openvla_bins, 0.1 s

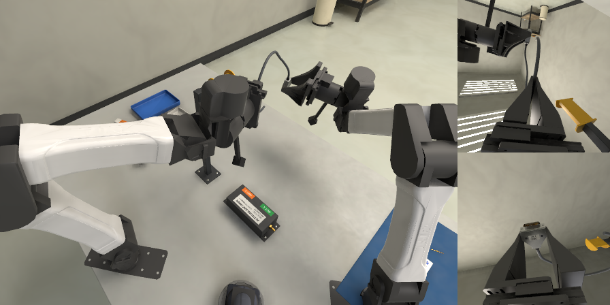R 184 -206 751, -85 -46 25, -52 79 -32, 39. L 63 -115 587, 43 -60 67, -90 -34 28, 5. Camera 641, 0 -64 -77

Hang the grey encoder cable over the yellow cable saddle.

123 128 127 127 126 126 99 127 127 128 129 127 126 0
